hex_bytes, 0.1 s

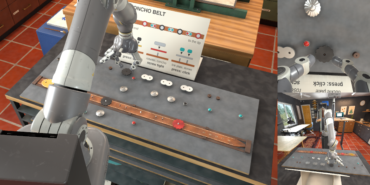R -54 892 1028, 0 100 0, -93 0 37, 37, tips 0 -32 176, 30 123 159, 0 29 178, -30 125 157. Base. Camera 958, 0 73 69, 100 -1 0

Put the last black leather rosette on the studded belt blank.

7F1817837800800800C0A800800800800800800800800800800800800800800800
